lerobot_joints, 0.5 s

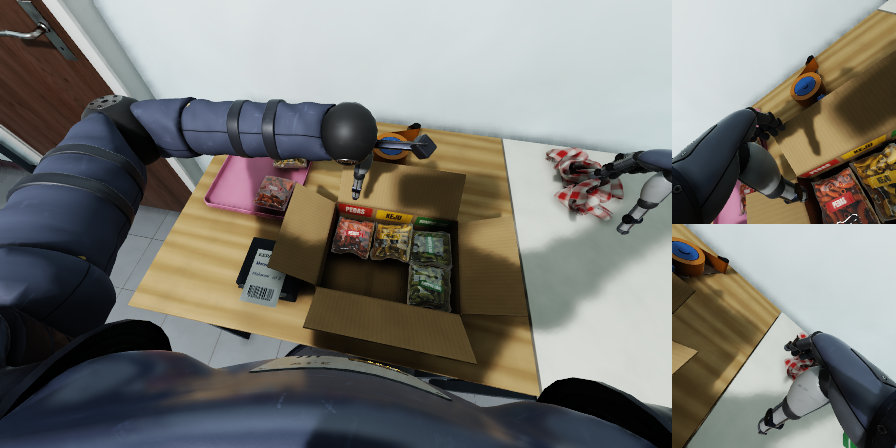R joints -14 140 -28 118 13 1 120, 450 -449 218, 0 0 -100, 100 0 0, 96, tips 15 -12 123, 21 106 124, 4 106 125, -13 107 122, -28 104 102. L joints 78 23 -85 116 43 -94 87, 486 5 179, 0 0 -100, -100 3 0, 86, tips 15 4 124, 21 -97 125, 4 -97 126, -13 -98 122, -28 -98 106. Torso joints 694. Base. Head 7 60. Camera 116 8 608, 49 6 -87, 12 -99 0
{"right_j1.pos": -13.7, "right_j2.pos": 140.1, "right_j3.pos": -28.0, "right_j4.pos": 118.0, "right_j5.pos": 12.6, "right_j6.pos": 1.1, "right_j7.pos": 120.1, "right_grip.pos": 100, "right_thumb_x.pos": 14.9, "right_thumb_y.pos": -12.0, "right_thumb_z.pos": 123.1, "right_index_x.pos": 21.1, "right_index_y.pos": 105.6, "right_index_z.pos": 124.2, "right_middle_x.pos": 3.9, "right_middle_y.pos": 106.3, "right_middle_z.pos": 125.3, "right_ring_x.pos": -12.5, "right_ring_y.pos": 106.7, "right_ring_z.pos": 121.6, "right_little_x.pos": -28.2, "right_little_y.pos": 104.3, "right_little_z.pos": 102.2, "left_j1.pos": 77.6, "left_j2.pos": 22.7, "left_j3.pos": -84.9, "left_j4.pos": 116.0, "left_j5.pos": 42.7, "left_j6.pos": -94.3, "left_j7.pos": 87.4, "left_grip.pos": 90, "left_thumb_x.pos": 15.1, "left_thumb_y.pos": 3.9, "left_thumb_z.pos": 124.5, "left_index_x.pos": 21.2, "left_index_y.pos": -97.5, "left_index_z.pos": 125.4, "left_middle_x.pos": 3.8, "left_middle_y.pos": -97.3, "left_middle_z.pos": 125.5, "left_ring_x.pos": -12.7, "left_ring_y.pos": -97.8, "left_ring_z.pos": 121.7, "left_little_x.pos": -28.0, "left_little_y.pos": -98.0, "left_little_z.pos": 105.6, "t1.pos": 694.0, "forward.pos": 0.0, "left.pos": 0.0, "turn_left.pos": 0.0, "pan.pos": 6.9, "tilt.pos": 60.1}

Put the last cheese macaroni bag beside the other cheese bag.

{"right_j1.pos": -13.5, "right_j2.pos": 140.3, "right_j3.pos": -28.1, "right_j4.pos": 118.0, "right_j5.pos": 12.6, "right_j6.pos": 1.3, "right_j7.pos": 120.2, "right_grip.pos": 100, "right_thumb_x.pos": 14.9, "right_thumb_y.pos": -12.0, "right_thumb_z.pos": 123.1, "right_index_x.pos": 21.1, "right_index_y.pos": 105.6, "right_index_z.pos": 124.3, "right_middle_x.pos": 3.9, "right_middle_y.pos": 106.3, "right_middle_z.pos": 125.3, "right_ring_x.pos": -12.6, "right_ring_y.pos": 106.7, "right_ring_z.pos": 121.6, "right_little_x.pos": -28.2, "right_little_y.pos": 104.3, "right_little_z.pos": 102.2, "left_j1.pos": 77.0, "left_j2.pos": 34.1, "left_j3.pos": -80.7, "left_j4.pos": 106.6, "left_j5.pos": 44.7, "left_j6.pos": -84.2, "left_j7.pos": 74.3, "left_grip.pos": 90, "left_thumb_x.pos": 15.1, "left_thumb_y.pos": 4.2, "left_thumb_z.pos": 124.4, "left_index_x.pos": 21.1, "left_index_y.pos": -96.9, "left_index_z.pos": 125.3, "left_middle_x.pos": 3.8, "left_middle_y.pos": -96.9, "left_middle_z.pos": 125.5, "left_ring_x.pos": -12.7, "left_ring_y.pos": -98.0, "left_ring_z.pos": 121.6, "left_little_x.pos": -27.9, "left_little_y.pos": -98.0, "left_little_z.pos": 105.5, "t1.pos": 692.4, "forward.pos": 0.1, "left.pos": 0.0, "turn_left.pos": 0.0, "pan.pos": 6.9, "tilt.pos": 60.1}
